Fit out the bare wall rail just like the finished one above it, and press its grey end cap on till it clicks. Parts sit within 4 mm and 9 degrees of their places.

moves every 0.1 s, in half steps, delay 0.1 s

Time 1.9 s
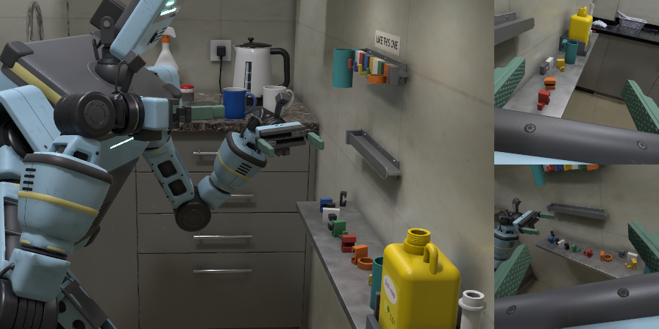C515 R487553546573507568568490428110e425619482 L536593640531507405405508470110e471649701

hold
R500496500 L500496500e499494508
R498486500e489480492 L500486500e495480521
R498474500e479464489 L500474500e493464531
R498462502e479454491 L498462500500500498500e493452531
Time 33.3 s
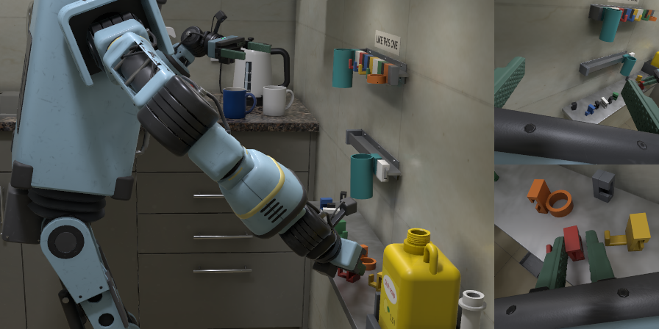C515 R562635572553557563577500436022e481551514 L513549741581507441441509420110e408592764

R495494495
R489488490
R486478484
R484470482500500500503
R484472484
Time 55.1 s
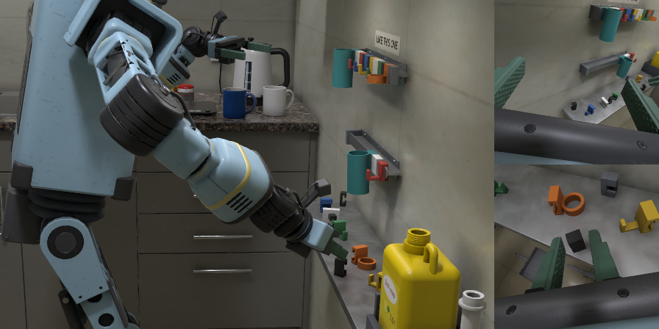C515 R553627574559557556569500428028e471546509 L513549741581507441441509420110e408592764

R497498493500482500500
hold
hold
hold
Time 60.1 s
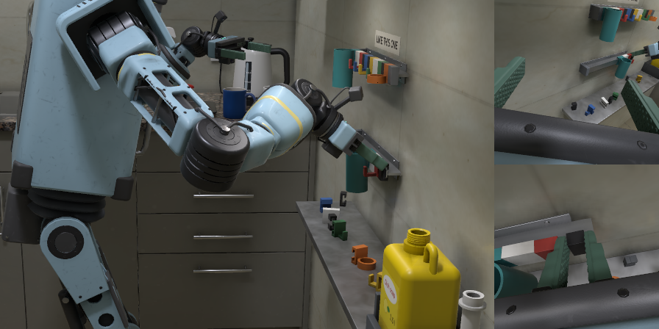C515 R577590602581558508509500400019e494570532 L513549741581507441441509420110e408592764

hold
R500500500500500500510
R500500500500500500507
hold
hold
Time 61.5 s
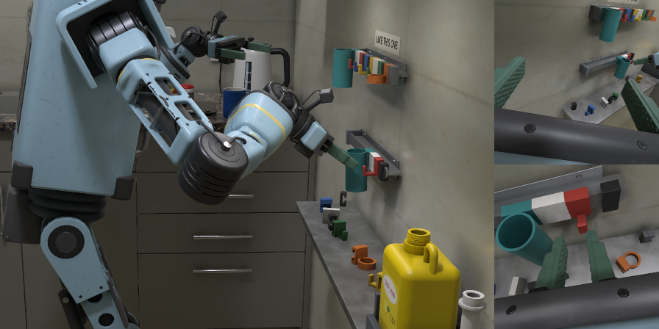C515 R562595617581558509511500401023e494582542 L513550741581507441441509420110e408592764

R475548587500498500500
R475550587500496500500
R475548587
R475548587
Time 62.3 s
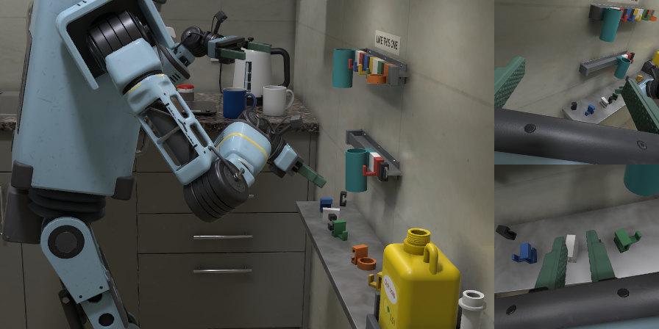C515 R551616654581558511514500401023e493598575 L513549741581507441441509420110e408592764

R498546585500496500500
R511542580
R513532561502498500500
R511520538
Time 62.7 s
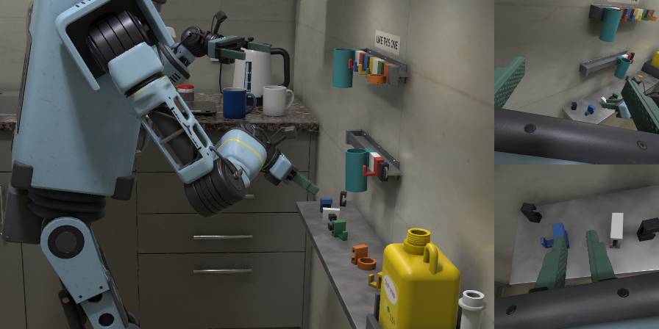C515 R551626672581558513516500401023e492600590 L513549741581507441441509420110e408592764

R506510517500498500500
hold
hold
R506510499
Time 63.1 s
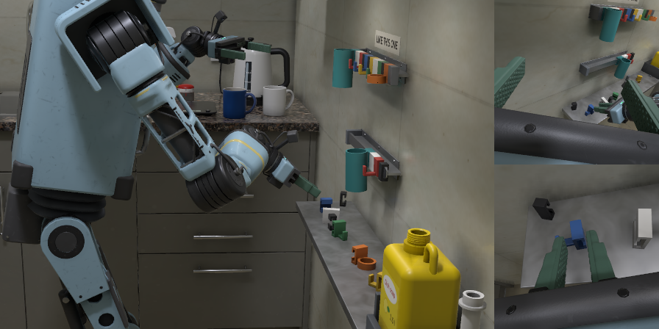C515 R552628676581557513517500401023e492600592 L513549741581507441441509420110e408592764

R514520502
R520526505
R521524505
R522520503
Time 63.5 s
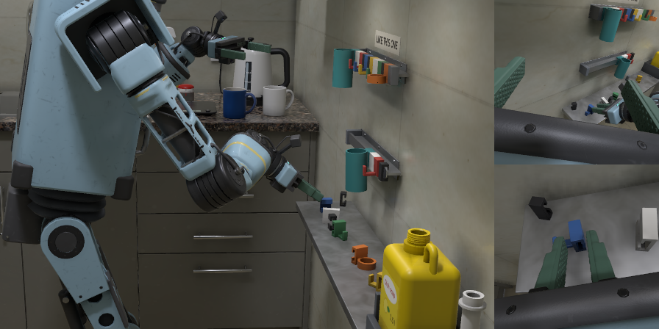C515 R555632676581558513517500401023e493599594 L513549741581507441441509420110e408592764

R518514503
hold
hold
hold
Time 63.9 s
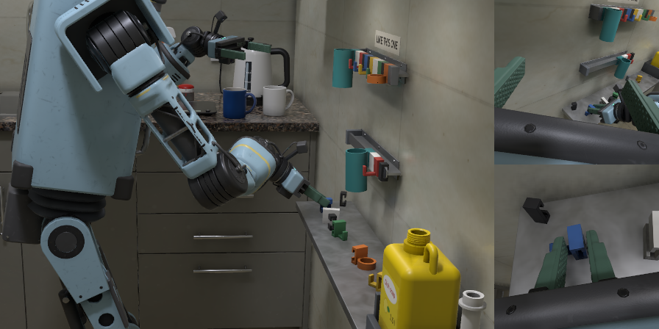C515 R558634677581557514517500401023e493599595 L513549741581507441441509420110e408592764

R500500498500500500477
hold
hold
hold
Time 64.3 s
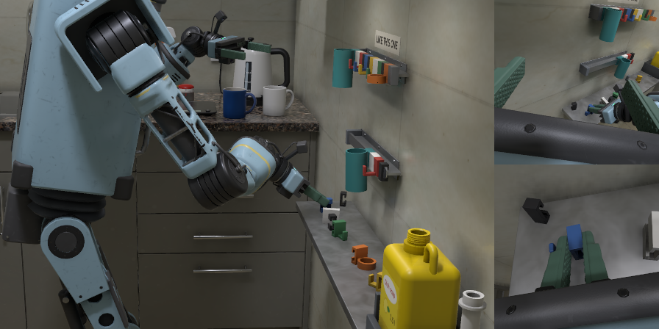C515 R558634677581557514517500401014e493599595 L513549741581507441441509420110e408592764

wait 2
R498484498500498500500
R495468491500496500500
R487456464500490500500
R476454432500482500500
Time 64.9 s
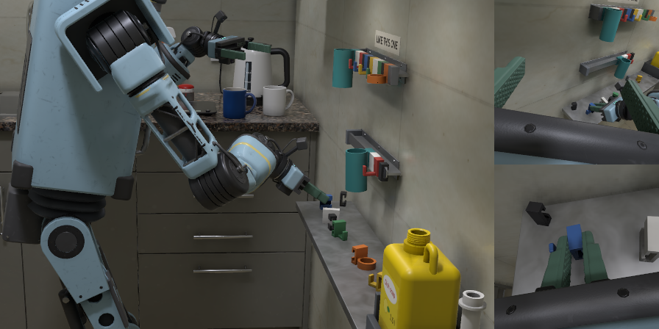C515 R557630675580557516519500402014e494598589 L513549742581507441441509420110e408592764

R476460412500478500500
R482470402500478500500
R493484398500478500500e489468367
R499492397502478500500
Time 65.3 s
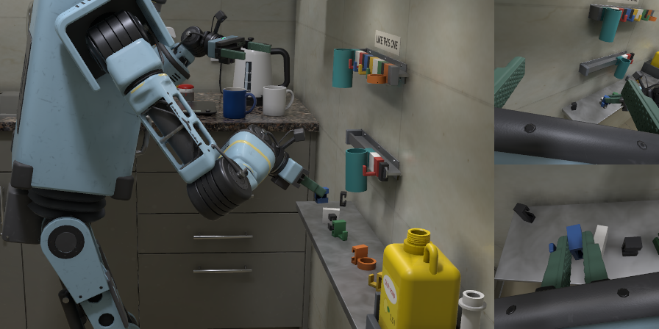C515 R553622656577557528534500406014e494594561 L513549741581507441441509420110e408592764

R501500395500480500500
R503500393500480500500
R503500395500480502500
R503500395500480502500
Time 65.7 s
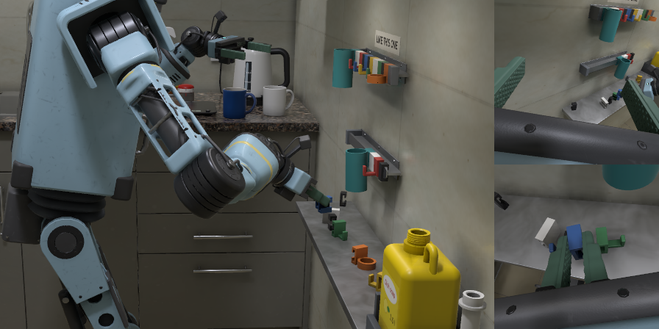C515 R553622633572557540548500412014e490579535 L513549741581507441441509420110e408592764

R505500396500482500500
R503502393500482500500
R503502393500480500500
R507506396500478500500
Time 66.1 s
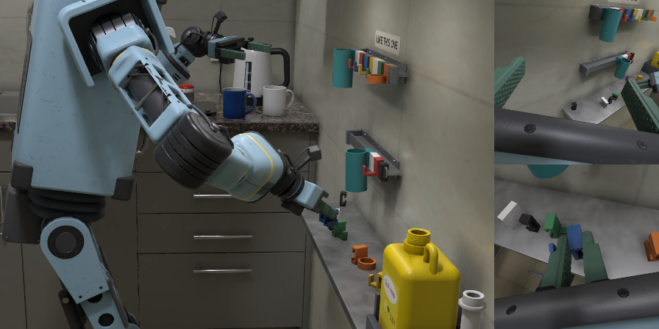C515 R554622610565558549560500420014e483559518 L513549741581507441441509420110e408592764

R514518401500478500500
R523532408502478500500
R525544423502478500500
R525546439500482500500
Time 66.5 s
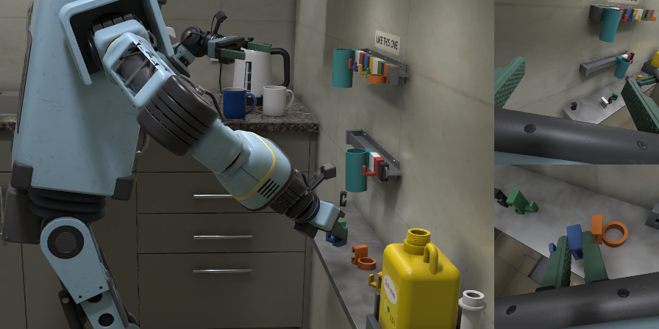C515 R558627589557557559572500431014e481550514 L513549741581507441441509420110e408592764

R515540466500490500500
R504530488500496500510
R498516500500500502508
hold
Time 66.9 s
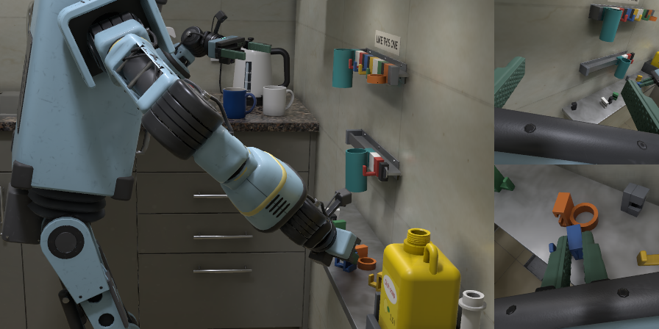C515 R560634583552557563577500436024e483553516 L514549741581507441441509420110e408592764

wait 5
R500500502
hold
hold
hold
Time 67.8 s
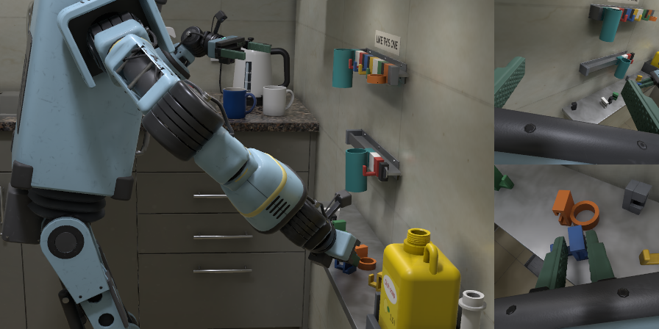C515 R561634583552557563577501436022e483553516 L513549741581507441441509420110e408592764

R493490493
R486480484
R486474484500506498500
R490476488500514498500
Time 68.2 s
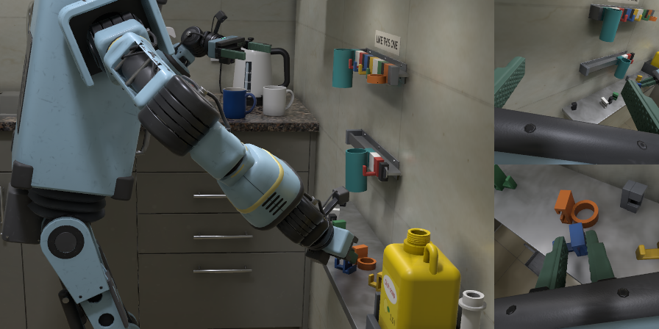C515 R559631581554557562576500435022e480550514 L513549741581507441441509420110e408592764

R493480495498516500503
R498486500498518500500
R501494504500520500500
R502502502500522500500
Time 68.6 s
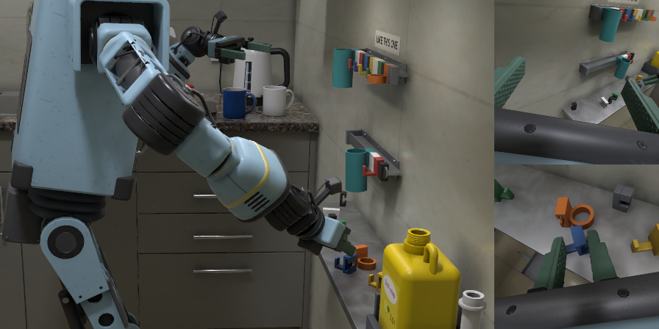C515 R557628580561558554566500425025e474551512 L513549741581507441441509420110e408592764

R505500505500526500500e463552505
R505500507500532500500
R503498507500536500503
R503498507500540498500
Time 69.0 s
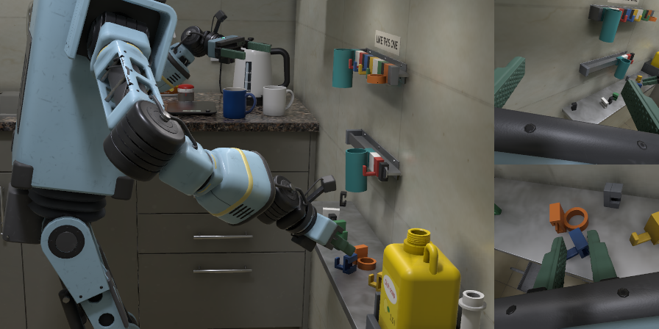C515 R558628581572558539547500412028e466564514 L513549741581507441441509420110e408592764

R503498507500540498500
R501500506500540500500
R501498506500538500504
R501498506500538500500
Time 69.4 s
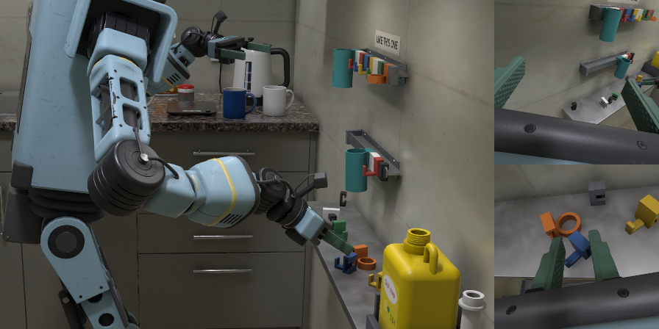C515 R559628583580558516520501402032e459581522 L513549741581507441441509420110e408592764

R501498506498538498500
R499500506498540500500
R499500506500540500503
R499500508500538500500e497560574
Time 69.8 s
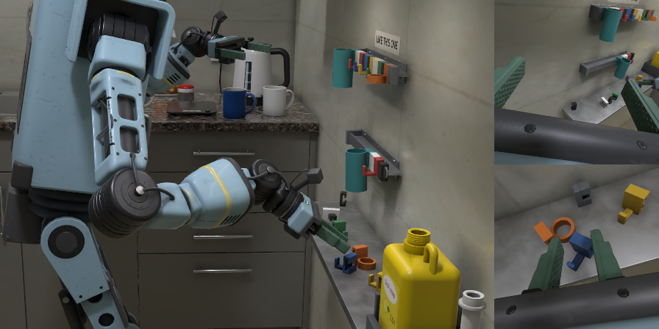C515 R559627584581558492490500400035e457595536 L513549741581507441441509420110e408592764

R497500506500538500500
R497498506500538500500
R497498506498538500500
R497500508498538500500
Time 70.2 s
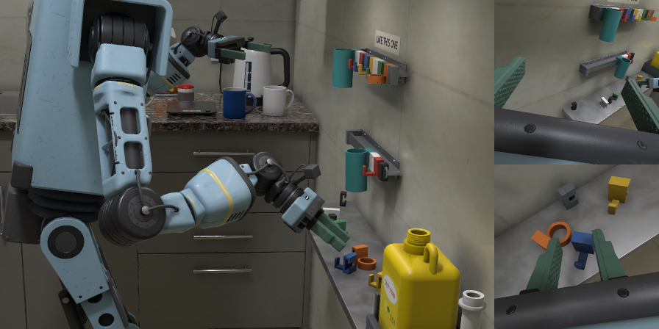C515 R558627585576558470463500407035e458605551 L513549741581507441441509420110e408592764

R497500508500538500500
R495498505500538498500
R495500505498532500500
R497500506500522500500
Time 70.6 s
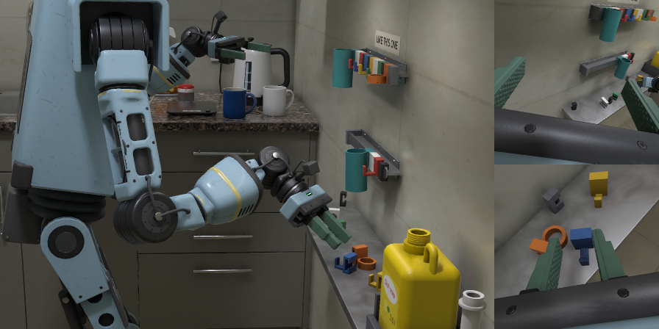C515 R557627586565557451440500420035e462609566 L513549741581507441441509420110e408592764

R497498504500514500500
hold
hold
hold
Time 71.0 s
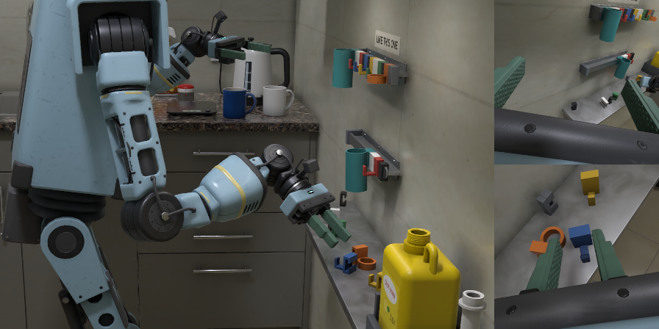C515 R557627587562557447435500424035e463610569 L513549741581507441441509420110e408592764

hold
hold
R500502498
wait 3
R505506495
R507514491
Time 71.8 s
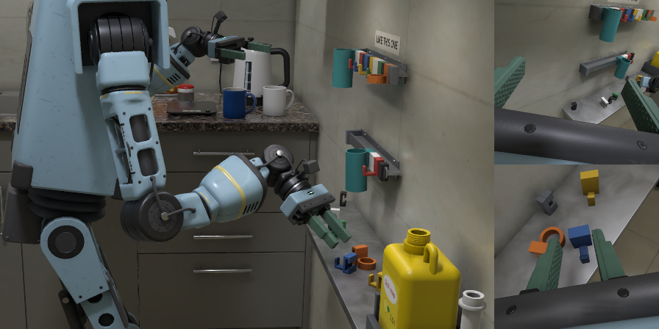C515 R557627586562557447435500424035e463610568 L513549741581507441441509420110e408592764

R510522487
R512526484
R512522486
R510512489
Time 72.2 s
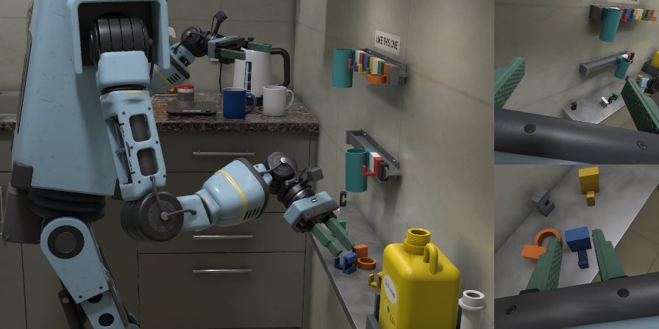C515 R559632583562557447435500424035e463609567 L513549741581507441441509420110e408592764

R505504495
hold
hold
R500500500500500500465
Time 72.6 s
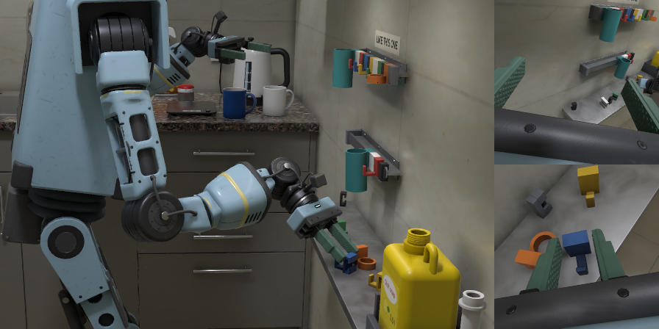C515 R560633582562557447435500424035e463609567 L513549741581507441441509420110e408592764

hold
hold
hold
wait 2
R502486500500498500500
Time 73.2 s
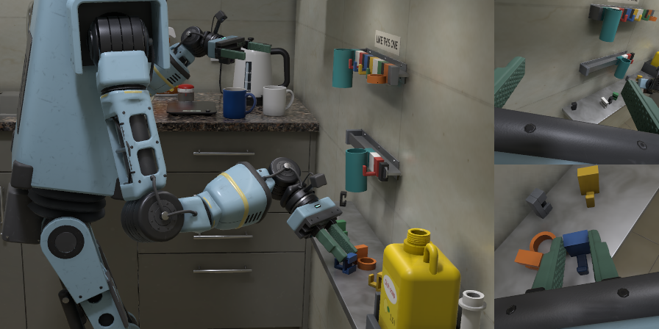C515 R560633582562557447435500424027e463609567 L513549741581507441441509420110e408592764

R504468501500496500500
R510454501500484500500
R518446501500472500500
R522442499500466500500e505482452
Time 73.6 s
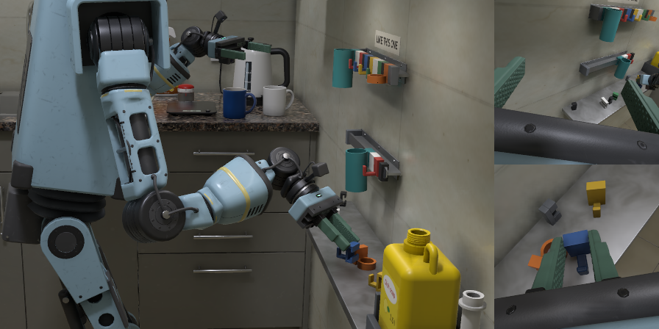C515 R562624583568557454444500417027e465607561 L513549742581507441441509420110e408592764

R522440501500464500500
R522442503500464500500
R522442503500462500500
R522440501500462500500
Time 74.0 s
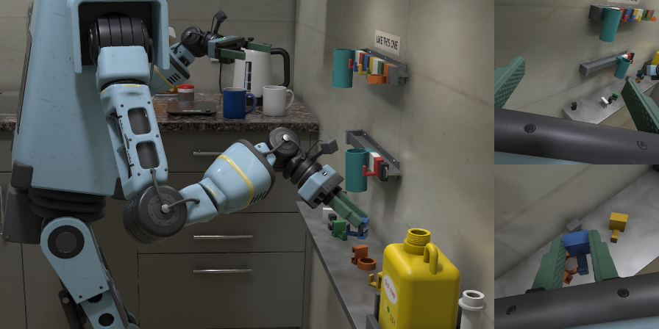C515 R567611583578557474468500405027e467602550 L513549741581507441441509420110e408592764

R520440501502464500500
R520440503502464500500
R522442503500464500500e520456448
R527444506500466500500e526456459
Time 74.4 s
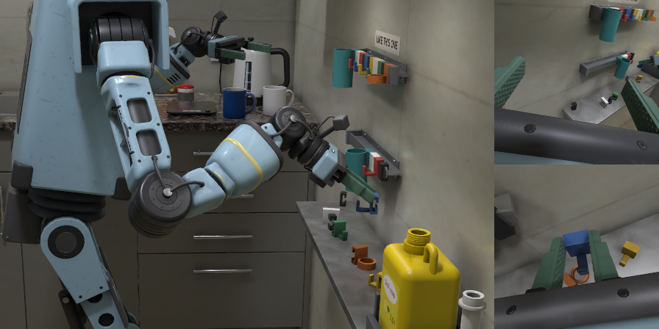C515 R571598584582557496495500400027e471592538 L513549741581507441441509420110e408592764

R531448511500470500500e533460470
R532462515500482500500
R528482514
R517492511
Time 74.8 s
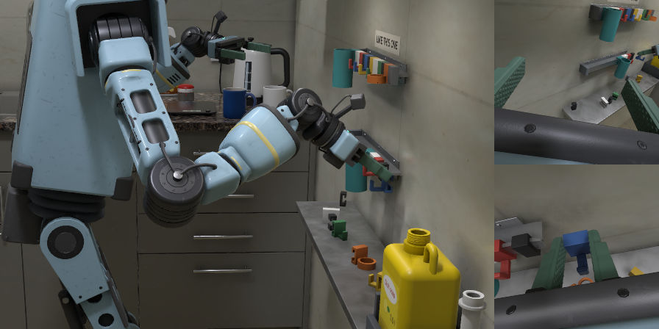C515 R578590586582557508510500400027e479587535 L514550741581507441441509420110e408592764

hold
R500500500
hold
R500500502
R501500510
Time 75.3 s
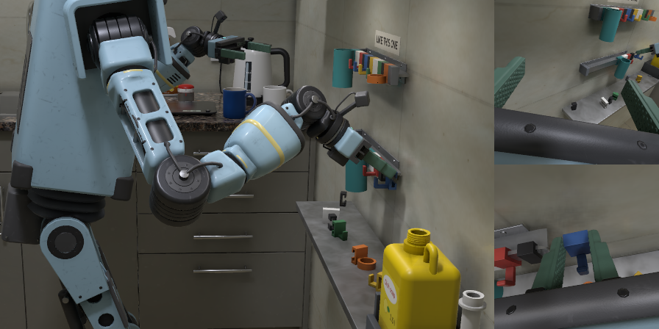C515 R579590587582557508509500400027e479587536 L513549741581507441441509420110e408592764

R499500522
R498500528
R498500530
R498500530
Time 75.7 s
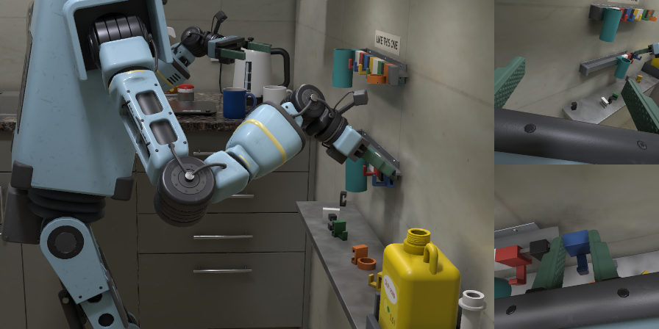C515 R578590592582557507509500400027e482588539 L513549741581507441441509420110e408592764

R498500530
R497500534
R497502536e512514530
R497500532e510512528
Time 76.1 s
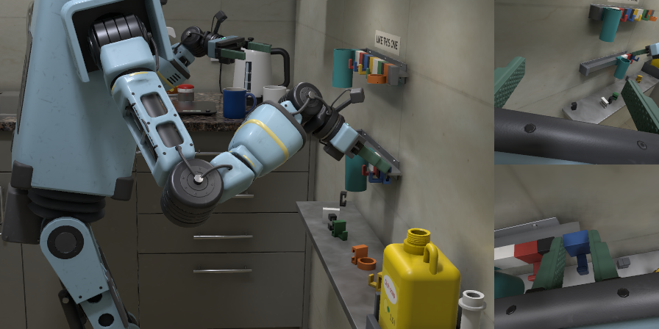C515 R578590599582557507509500400027e484591544 L513549741581507441441509420110e408592764

R499500524e507508519
R498500514
hold
R500500500
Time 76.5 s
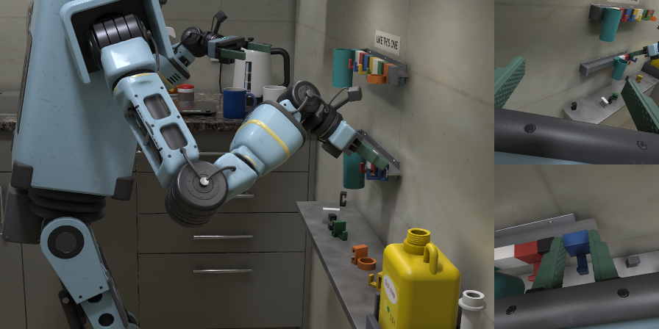C515 R577590603582557508509500400027e485592547 L513549741581507441441509420110e408592764

hold
R500500498500500502510
R500500500500500502507
hold
hold
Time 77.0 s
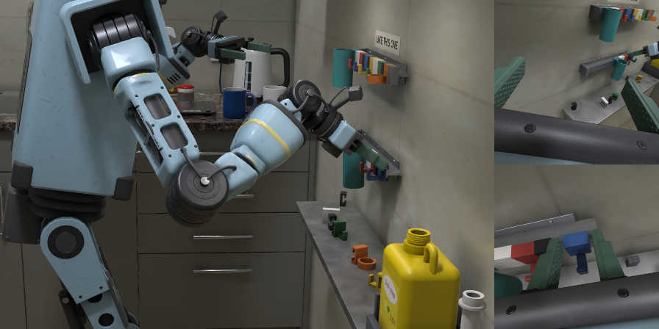C515 R577590603581558507509500400034e486592547 L513549741581507441441509420110e408592764

R498498500
R490490499
R478486501
R456500514500498500500
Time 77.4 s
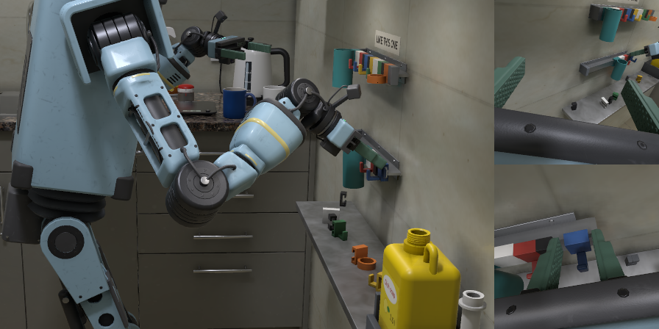C515 R575588603581558508509500400034e485591546 L514549741581507441441509420110e408592764

R437522529500498500495
R435542545500498500500e457534516
R446556555500498500500e458538528
R459564563500496500500e465536535
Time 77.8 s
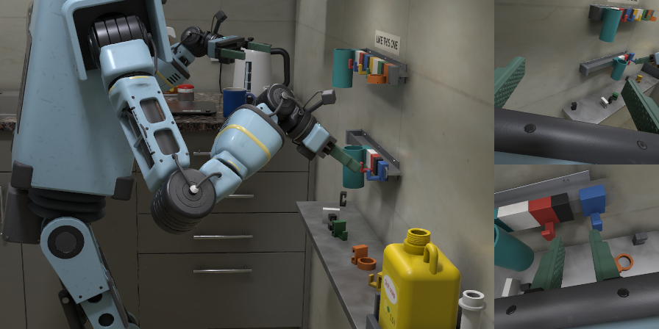C515 R562596611581558509511500401029e478597549 L513549741581507441441509420110e408592764

R466566566e470536540
R468568566500498500500
R468566568500498498500
R468566568500496498500
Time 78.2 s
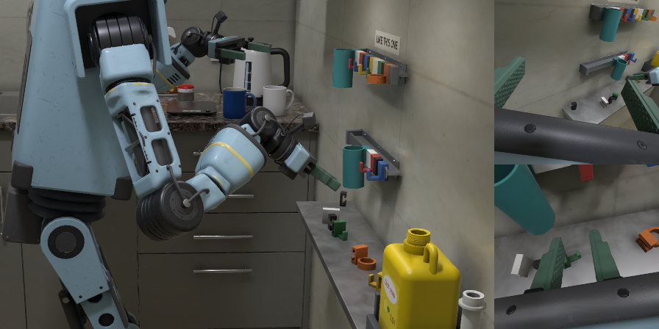C515 R555610626581557510513500401029e471604558 L513549741581507441441509420110e408592764

R472568567500496500500
R489564565502496500500
R505560561
R515544547500498500500e502510543
